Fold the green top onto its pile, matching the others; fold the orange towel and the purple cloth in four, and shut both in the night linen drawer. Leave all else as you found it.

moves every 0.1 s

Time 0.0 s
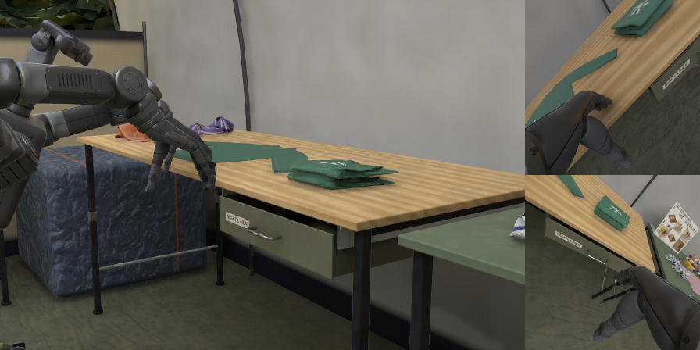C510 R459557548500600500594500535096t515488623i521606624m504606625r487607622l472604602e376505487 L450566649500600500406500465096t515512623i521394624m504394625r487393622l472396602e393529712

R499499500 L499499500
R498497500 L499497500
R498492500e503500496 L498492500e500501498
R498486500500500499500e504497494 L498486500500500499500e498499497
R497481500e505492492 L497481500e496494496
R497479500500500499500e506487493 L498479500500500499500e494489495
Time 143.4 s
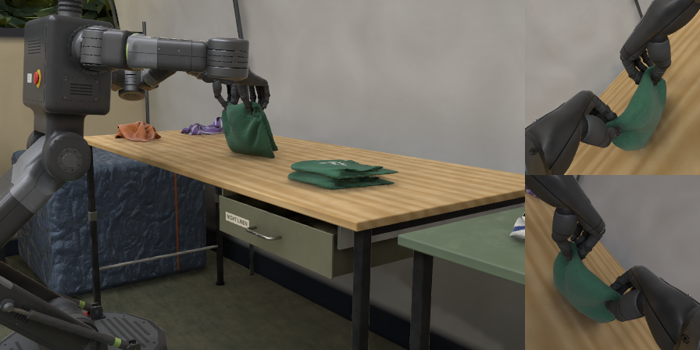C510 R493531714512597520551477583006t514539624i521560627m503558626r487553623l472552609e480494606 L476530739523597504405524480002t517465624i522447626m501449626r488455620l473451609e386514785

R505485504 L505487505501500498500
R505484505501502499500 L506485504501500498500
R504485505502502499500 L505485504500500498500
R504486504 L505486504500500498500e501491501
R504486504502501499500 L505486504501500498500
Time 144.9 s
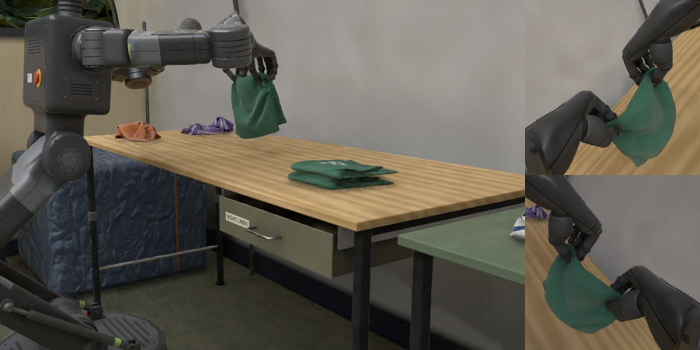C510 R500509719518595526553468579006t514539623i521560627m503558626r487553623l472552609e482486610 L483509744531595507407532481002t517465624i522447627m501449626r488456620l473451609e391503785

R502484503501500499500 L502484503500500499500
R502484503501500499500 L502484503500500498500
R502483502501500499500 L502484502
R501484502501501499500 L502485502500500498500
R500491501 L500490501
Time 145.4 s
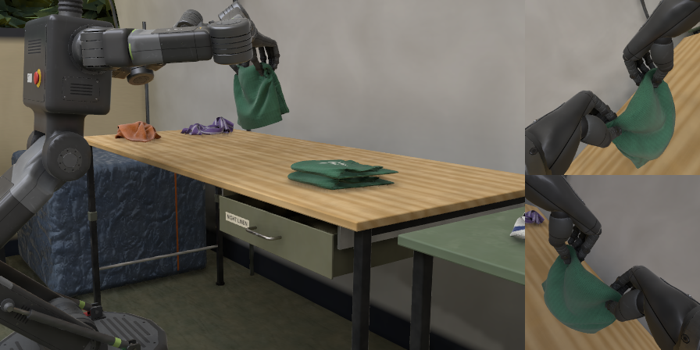C510 R502501721519594527553466578005t514539623i521560627m503558626r487553623l472552609e482484611 L485501745534594507408534481002t517465624i522447627m501449626r488456620l473451609e392499784

R499496500
R499498500
L499499500
hold
hold
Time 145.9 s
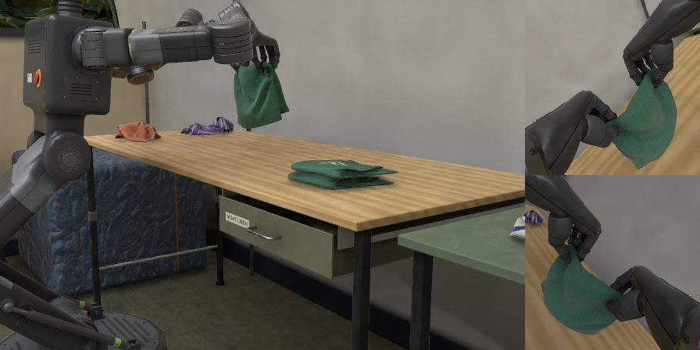C510 R502501721519594527553466578005t514539623i521560627m503558626r487553623l472552609e482483611 L485501745534594506408535481002t517465624i522447627m501449626r488456620l473451609e392499784

hold
hold
hold
hold
hold
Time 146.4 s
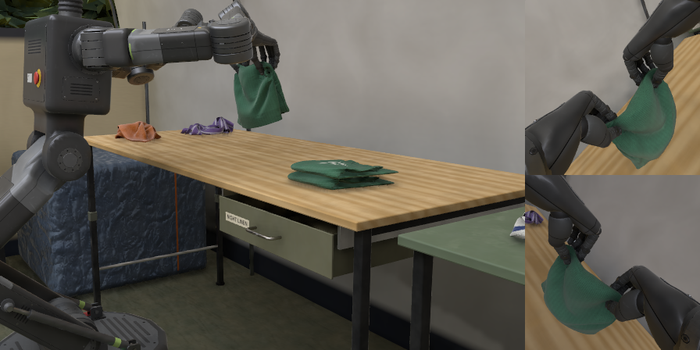C510 R502501721519594527553466578005t514539623i521560627m503558626r487553623l472552609e482483611 L485501745534594506408535481002t517465624i522447627m501449626r488456620l473451609e392499784

hold
hold
hold
hold
hold
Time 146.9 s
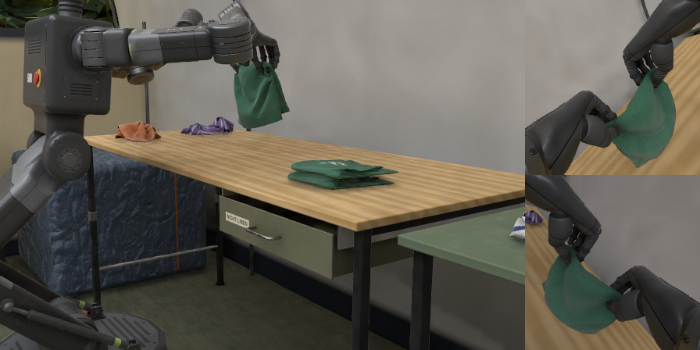C510 R502501721519594527553466578005t514539623i521560627m503558626r487553623l472552609e482483611 L485501745534594506408534481002t517465624i522447627m501449626r488456620l473451609e392499784

B500496500
B500490500
B499482500
R501499497501500500500 B499474500
B499467500
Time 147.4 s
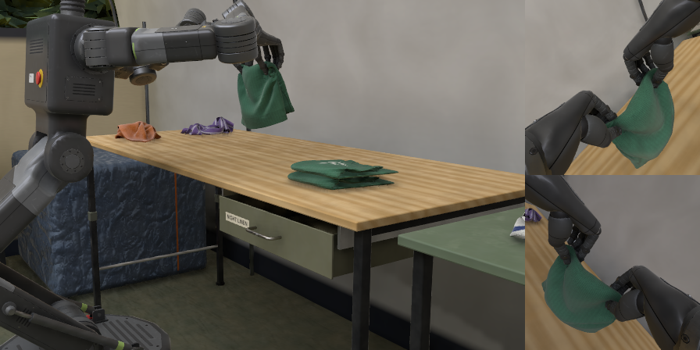C510 R506501714519594528553466578005t514539623i521560627m503558626r487553623l472552609e486484606 L489501738534594506408535481002t517465624i522447627m501449626r488456620l473451609e396499779

L500498497501500500500 B498461500
B498455500
R499499498 B498450500
B498445500
B498441500
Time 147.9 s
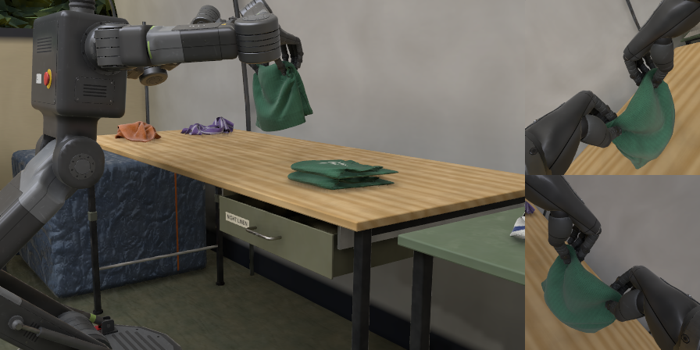C510 R519501692519594528553466578005t514539623i521560627m503558626r487553623l472552609e498484585 L503501716534594507408535482002t517465624i522447627m501449626r488456620l473451609e408499758

L500499498 B498437500
B497435500
B497433500
B498434500
B498432500
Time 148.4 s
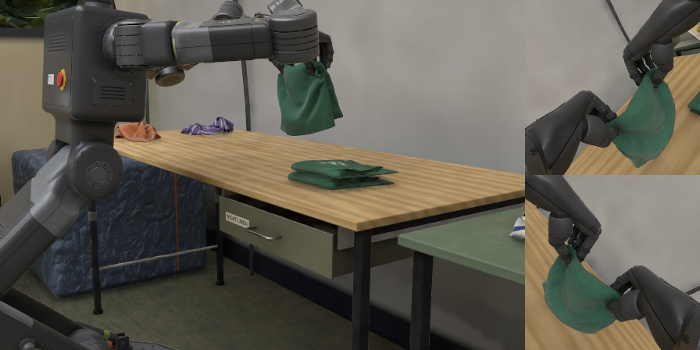C510 R538501661519594528553466578005t514539623i521560627m503558626r487553623l472552609e516484555 L521501686534594507408535482002t517465624i522447627m501449626r488456620l473451609e427499728

B497434501
B497435500
B498438500
B498442500
B498446500
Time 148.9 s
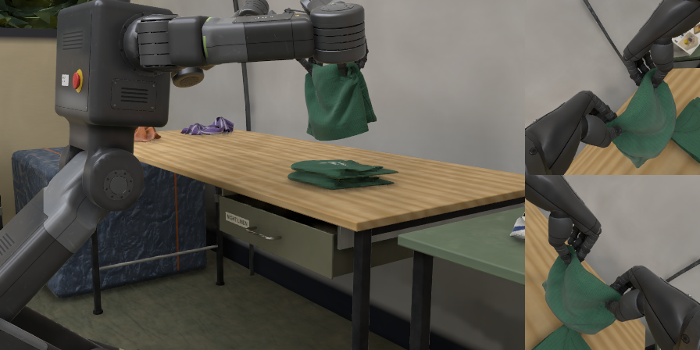C510 R555501633519594528553466578005t514539623i521560627m503558626r487553623l472552609e534484527 L538501658534594507408535481002t517465624i522447627m501449626r488456620l473451609e444499700

B498450500
B498456500
B498462500
B499469500
B499475500
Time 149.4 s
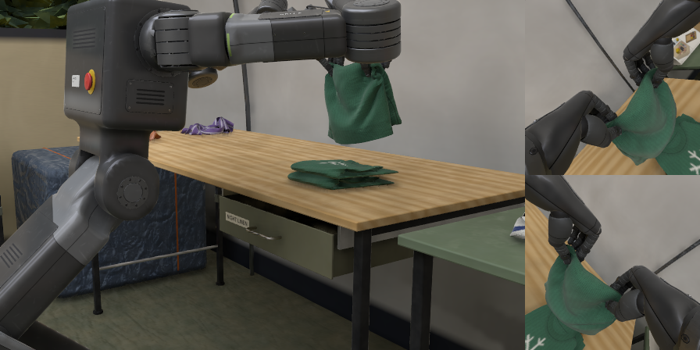C510 R566501615519594528553466578005t514539623i521560627m503558626r487553623l472552609e545484508 L549501640534594507408535482002t517465624i522447627m501449626r488456620l473451609e455499680

B499483501
B500491500
hold
hold
hold
